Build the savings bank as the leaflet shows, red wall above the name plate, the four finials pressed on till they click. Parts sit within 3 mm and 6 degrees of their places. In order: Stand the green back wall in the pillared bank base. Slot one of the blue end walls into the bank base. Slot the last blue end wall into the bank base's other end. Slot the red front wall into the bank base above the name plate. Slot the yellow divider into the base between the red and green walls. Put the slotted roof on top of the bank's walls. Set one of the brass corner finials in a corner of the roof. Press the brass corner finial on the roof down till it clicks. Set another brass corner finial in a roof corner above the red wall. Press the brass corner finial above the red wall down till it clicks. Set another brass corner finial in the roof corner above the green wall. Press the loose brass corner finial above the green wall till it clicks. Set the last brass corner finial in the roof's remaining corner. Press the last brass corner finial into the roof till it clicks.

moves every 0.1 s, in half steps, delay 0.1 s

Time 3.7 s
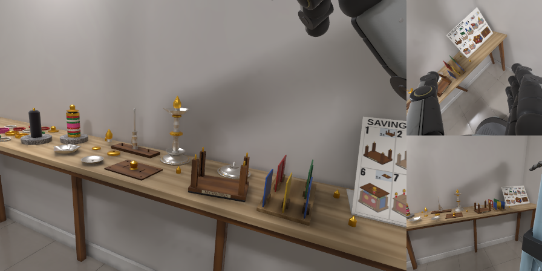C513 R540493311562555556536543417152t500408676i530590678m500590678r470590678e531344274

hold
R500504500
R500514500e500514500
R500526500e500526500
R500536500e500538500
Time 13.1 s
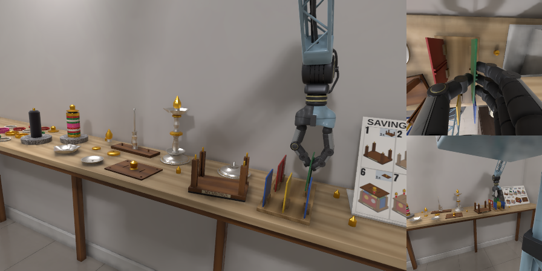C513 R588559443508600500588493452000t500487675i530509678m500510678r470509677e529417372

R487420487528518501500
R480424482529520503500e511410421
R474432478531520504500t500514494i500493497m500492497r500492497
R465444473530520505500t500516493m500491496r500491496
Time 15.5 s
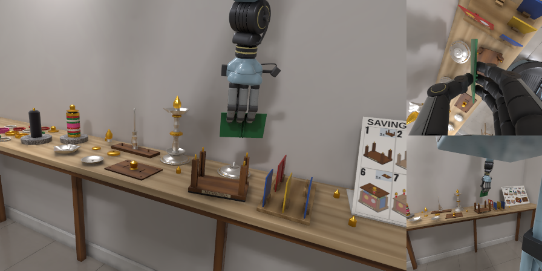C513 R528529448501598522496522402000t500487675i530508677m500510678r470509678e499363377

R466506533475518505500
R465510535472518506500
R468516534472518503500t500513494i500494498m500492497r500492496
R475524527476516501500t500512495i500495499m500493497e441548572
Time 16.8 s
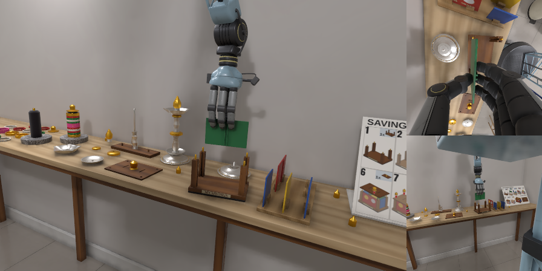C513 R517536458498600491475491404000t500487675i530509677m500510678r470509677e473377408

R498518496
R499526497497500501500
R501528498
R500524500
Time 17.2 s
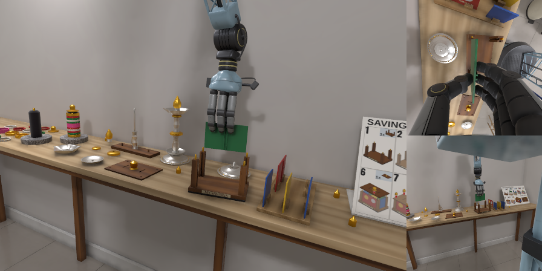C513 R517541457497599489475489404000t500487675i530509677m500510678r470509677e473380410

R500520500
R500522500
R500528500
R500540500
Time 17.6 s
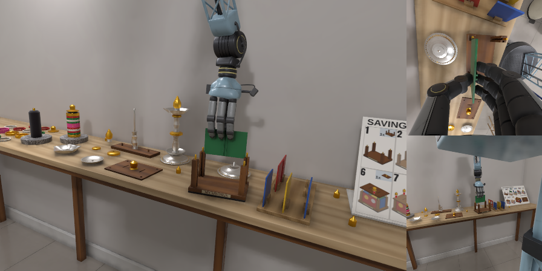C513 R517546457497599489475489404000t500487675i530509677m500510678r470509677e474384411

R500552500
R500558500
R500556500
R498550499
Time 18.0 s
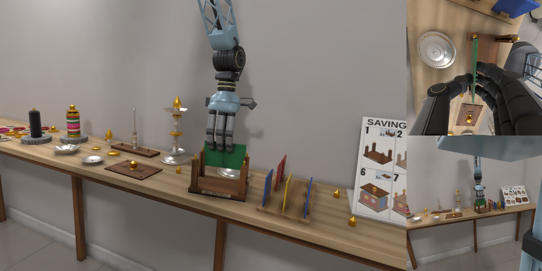C513 R517557457497599489475489404000t500487675i530509677m500510678r470509677e476392414

R500540500i500495499r500494498e511532505
R500530500e508522503
R500518500e506514502
R500508500i500495498r500493497
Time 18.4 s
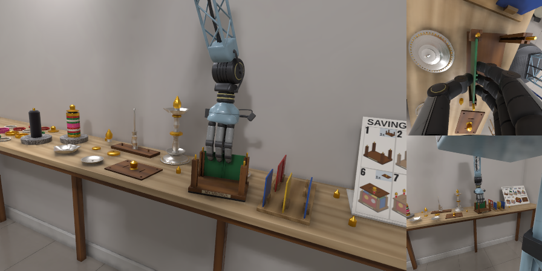C513 R517565457497599489475489404000t500487675i530509678m500510678r470509678e478400416

hold
hold
Rt500509497i500496499m500495498r500495498
R498498499t500503499i500499499m500498499r500498499
Rt500499500i500501500m500501500r500501500
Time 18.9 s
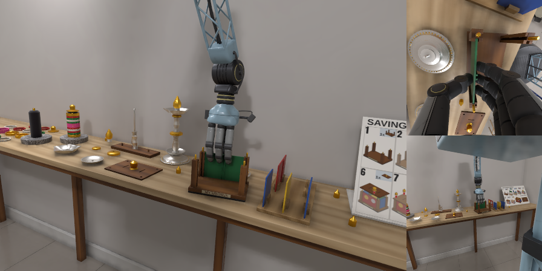C513 R517566457497599489475489404000t500487675i530509678m500510678r470509678e478400416

R500498500
Rt500499500i500501500m500501500r500501500
Ri500501500m500501500r500501500
Rt500497500i500503500m500503500r500503500
Rt500495500i500504500m500505500r500504500
Rm500504500
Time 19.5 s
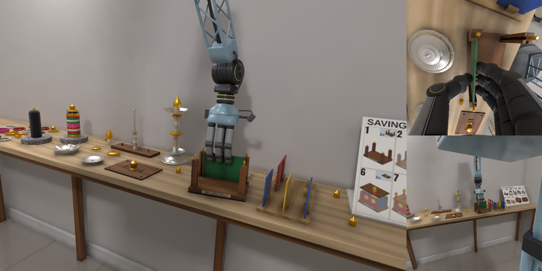C513 R517566457497599489475489404005t500484676i530511678m500512678r470512678e478400416

Rt500497500i500505500m500504500r500504500
R500498500t500499500i500503500m500502500
R500484500i500503500m500502500r500503500
R500466500i500502500
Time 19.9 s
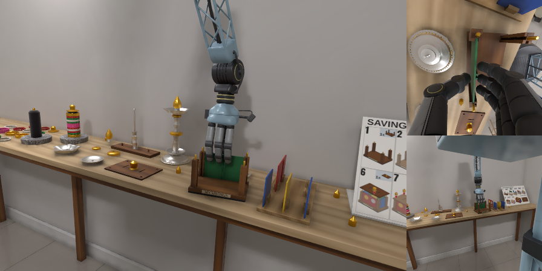C513 R517566457497599489475489404013t500480676i530516678m500517678r470516678e478400416

R501448498499496497500
R501438496499490494500
R507432490498480492500
R515428481497472486500
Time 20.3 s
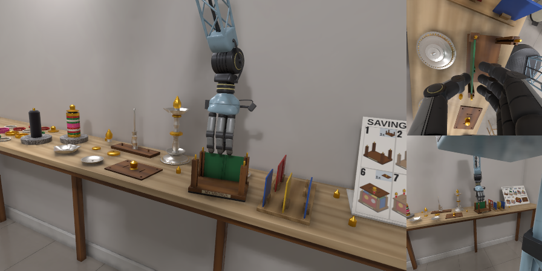C513 R517556457500599489478490403014t500480676i530518678m500518678r470518678e475391414

R523426476498468482500e460430484
R522430474499466483500e464434481
R523432472499466483500e463436480
R524436470502466482500e464440479
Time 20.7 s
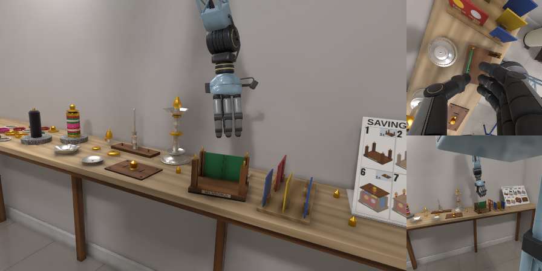C513 R522540452514599490500490400014t500480676i530518678m500518678r470518678e467377411

R527438470502468482500e466442475
R526442467504468483500
R530452465504468483500
R531464463505466484500
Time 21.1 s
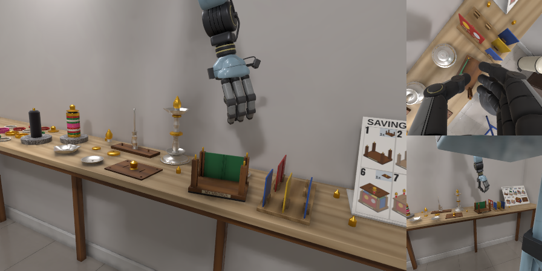C513 R528526446528596498523491403014t500480676i530518678m500518678r470518678e461363405

R534480463505466484500
R536496459508468484500
R536516459510468485500
R535530461509466487500
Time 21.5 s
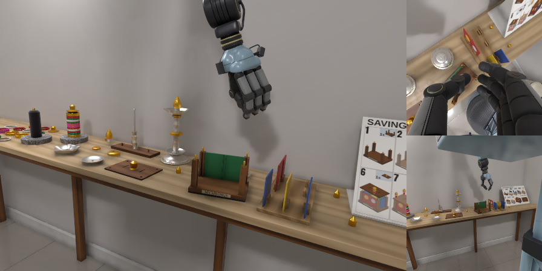C513 R537522437539591513549492413014t500480676i530518678m500518678r470518678e461358401

R534544463510466488500
R530552465513468487500e531556530
R527560465513468487500
R528562468513466487500
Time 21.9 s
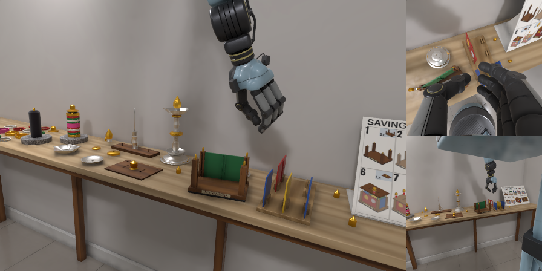C513 R543530430542586528566493425014t500480676i530518678m500518678r470518678e466365404

R529566466514468490500
R527566470515470491500e568590513
R519560479514474493500e557586511
R509552487510480495500e546570506
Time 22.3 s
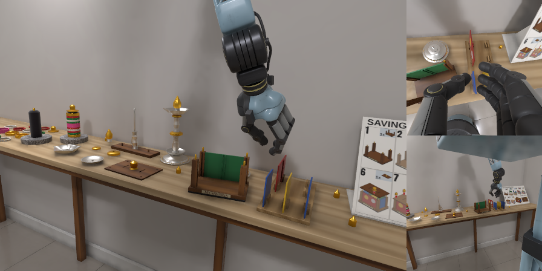C513 R549543424539579546582493443014t500480676i530518678m500518678r470518678e478382409

R504536493e524546506
R501524498
R499512502500500500500
hold
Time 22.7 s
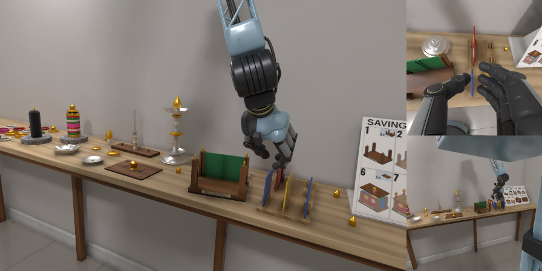C513 R550552422537576553586494450014t500480676i530518678m500518678r470518678e484393410

hold
hold
hold
R501512498
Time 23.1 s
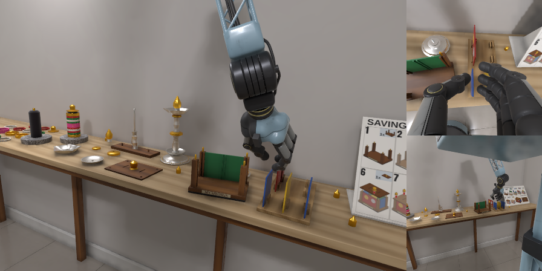C513 R550552422537576553586493450014t500480676i530518678m500518678r470518678e484394410

R503524495
R503534495
R501538498
R500540500e505542510
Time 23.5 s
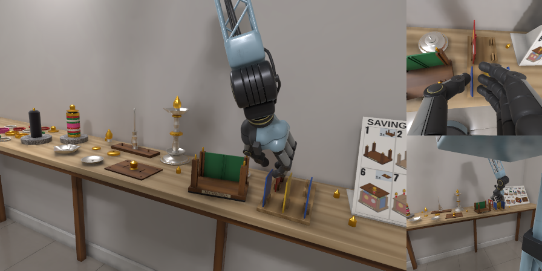C513 R551558422536576553586494450014t500480676i530518678m500518678r470518678e486398411

R498542499e501544513
R500540500
R500538500
R501530498
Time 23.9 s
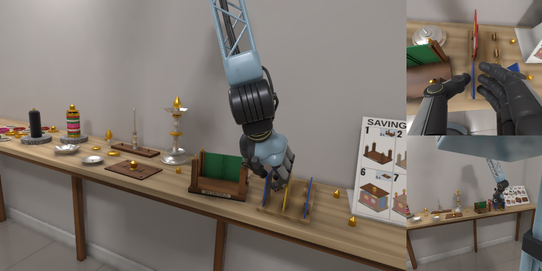C513 R551567422537576553586494450014t500480676i530518678m500518678r470518678e488407413

R500518500
R499508502
hold
R498500499
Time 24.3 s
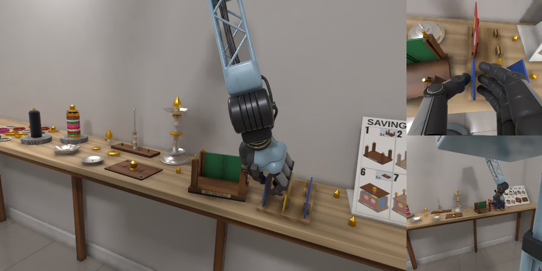C513 R551571422537576553586494450014t500480676i530518678m500518678r470518678e489412413

hold
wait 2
Rt500503500i500496500m500496500r500497500
Rt500504500i500495500m500494500r500495500
Rt500504500i500495500
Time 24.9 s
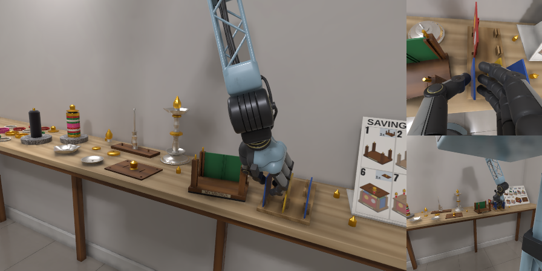C513 R551571422537576553586494450012t500481676i530517678m500517678r470517678e489412413

Rt500504500i500495500m500494500r500495500
Rt500504500i500495500m500494500r500495500
Rt500504500i500495500m500494500r500495500
Rt500499500i500495500r500495500
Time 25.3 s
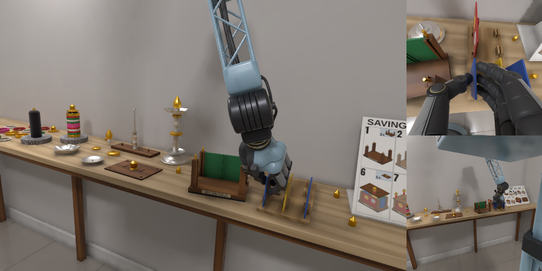C513 R551571422537576553586494450002t500485676i530511678m500510679r470511678e489412413

Rt500506498i500497499m500496498r500498499
Rt500513494i500495497m500494496r500495497
Rt500520490i500493495m500491495r500493495
R500492500i500493496r500492496
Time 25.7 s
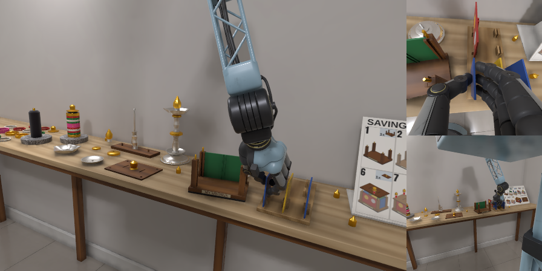C513 R551571422537576553586494450000t500486675i530509678m500509678r470509678e489412413

R500476500t500518492i500491497m500490496r500491497
R500456500500498500500i500491497e491460496
R499440502500496500500e488446492
R492426509500492500500e484428487
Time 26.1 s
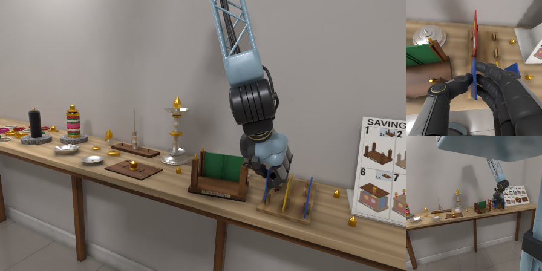C513 R551564422536576554587494451000t500487675i530509678m500509678r470509678e488407412

R484410521500490500500e479414481
R471408534500486500500e465406484
R459414548500484500500e457414486
R453428558500484500500e454428489
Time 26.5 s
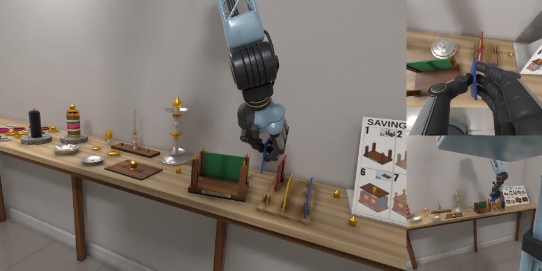C513 R546545427532576556591493458000t500487675i530509678m500509678r470509678e482389409

R453444558499484502500e461442491
R461470549500486500500
R475502531500490500500
R485520519502494501500
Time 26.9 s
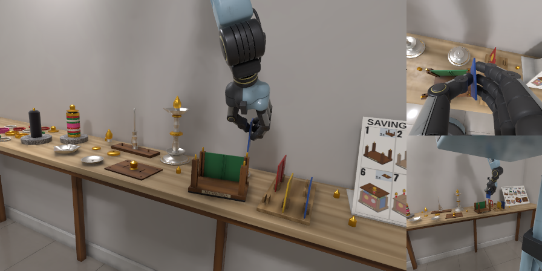C513 R536536438526576559595493468000t500487675i530509678m500509678r470509678e473377408

R496522507
R500514500
hold
hold
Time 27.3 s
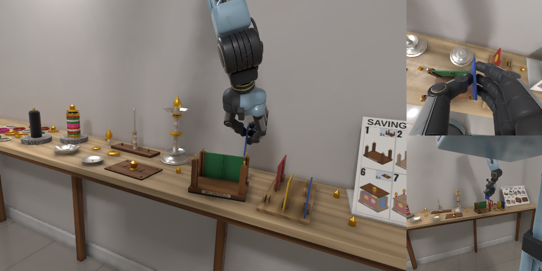C513 R535539440524576560595494470000t500487675i530509678m500509678r470509678e474380410

hold
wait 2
R502510497498502499500
R503518495495506497500
R502524497
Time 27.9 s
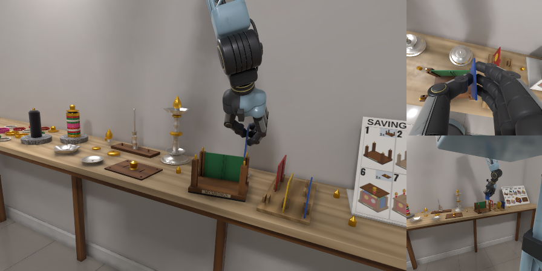C513 R536541439525577559595493469000t500487675i530509678m500509678r470509678e474381410

R500526500
R502524501501500498500e498528513
R503522499e496524514
R500522500
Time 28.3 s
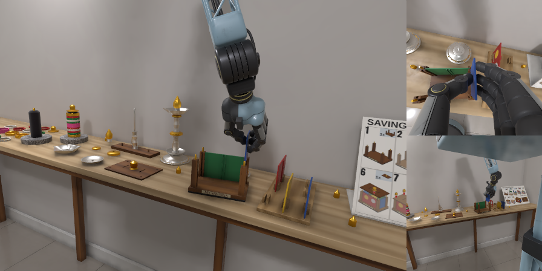C513 R536547439527577558594491467000t500487675i530509678m500509678r470509678e473388414

R498526499
R498540499
R500552500e509552515
R500558500e508558517
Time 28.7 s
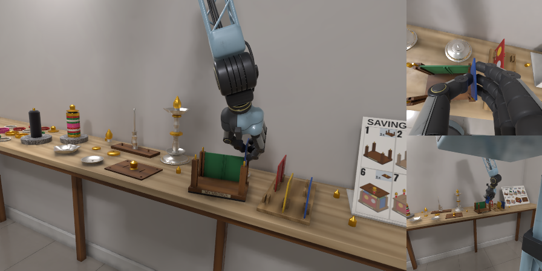C513 R536555439527577558594491468000t500487675i530509678m500509678r470509678e475396416

R500556500e507556514
R500550500e507550512
R498542499e503540509
R500530500e503532507
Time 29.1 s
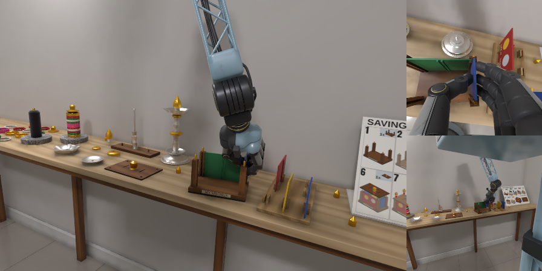C513 R536566440527577558594491468000t500487675i530509678m500509678r470509678e476407419

R500520500
hold
R500502500
hold
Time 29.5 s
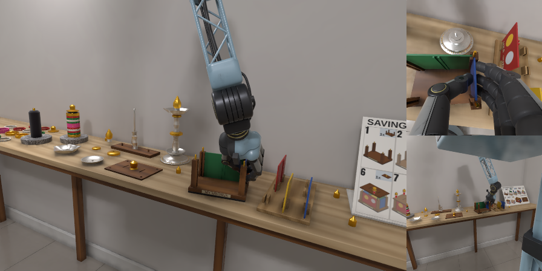C513 R536569440527577558594491467000t500487675i530509678m500509678r470509678e477409419

hold
Rt500513494i500493497m500492497r500493497
R500498500t500505498i500498499m500497499r500498499
Rt500499500i500501500m500501500r500501500
hold
Rt500499500i500501500m500501500r500501500
Ri500501500m500501500
Rt500497500i500503500m500503500r500503500
Rt500494500i500506500m500507500r500506500
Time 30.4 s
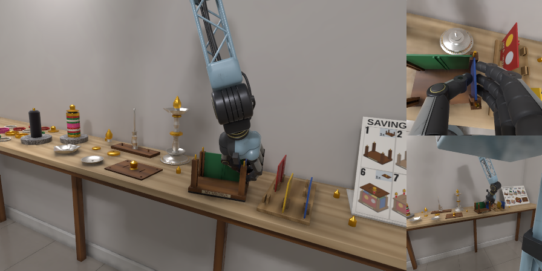C513 R536569440527577558594491467003t500485676i530511678m500511679r470511678e477409419

Rt500493500i500506500r500506500
Rt500496500
R499496497t500499500i500502500m500501500
R499486497i500502500m500501500r500502500
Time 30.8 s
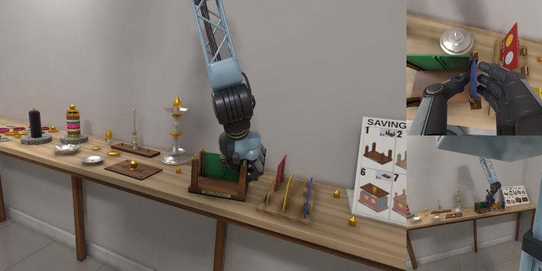C513 R536569439527577558594491467015t500479676i530517678m500517679r470517678e477409419

R500472500i500501500r500501500
R500458500
R500450500e489452491
R500446500e488448490
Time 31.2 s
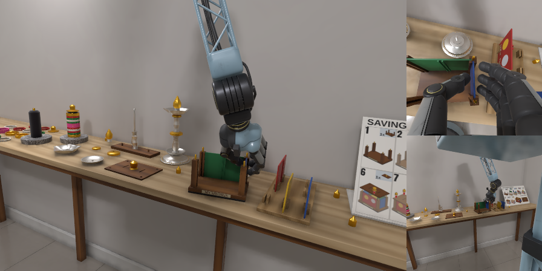C513 R536562439527577558594491467015t500480676i530518678m500518679r470518678e476404418

R502446497499500502500e497448483
R523448484499502504500e515448474
R545456465498504506500
R565466452499504509500
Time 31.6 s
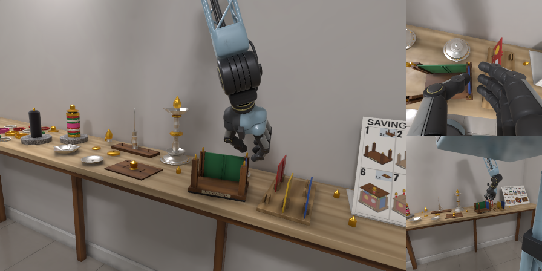C513 R539551437527577557594492466015t500480676i530518678m500518679r470518678e476392414

R577476445499504509500
R581486438498504511500e571484446
R581492438498504511500
R580494440499506509500
